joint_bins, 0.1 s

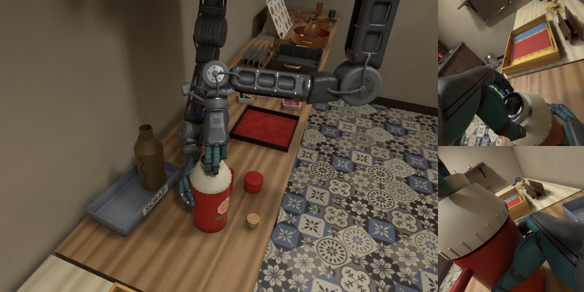R joints 5 -4 -29 38 136 -28 -77, 393 82 107, -2 88 -48, 100 3 1, 96, tips 16 -14 122, 21 103 125, 4 100 126, -12 96 123. L joints 3 13 -49 101 -26 -99 96, 389 102 253, 1 0 -100, -64 -77 0, 70, tips 15 -4 124, 23 -89 125, 6 -89 125, -10 -41 66. Torso joints 723. Base. Camera 815 550 802, -55 -55 -63, -72 70 3

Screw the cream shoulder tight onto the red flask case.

128 128 128 128 128 128 128 226 128 128 128 128 128 128 128 128 128 128 128 128 128 128 128 128 128 128 128 168 128 124 128 128 132 128 128 132 128 128 128 128 128 128 128 128
